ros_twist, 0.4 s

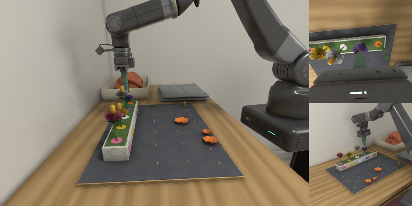R 692 -153 155, -1 0 -100, -13 -99 0, 0. Camera 673 522 309, -14 -94 -33, -99 16 -3

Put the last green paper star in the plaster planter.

twist: {linear: {x: -0.046, y: -0.048, z: 0.024}, angular: {x: -0.01, y: 0.00, z: -0.18}}
gripper: {position: 0.000}
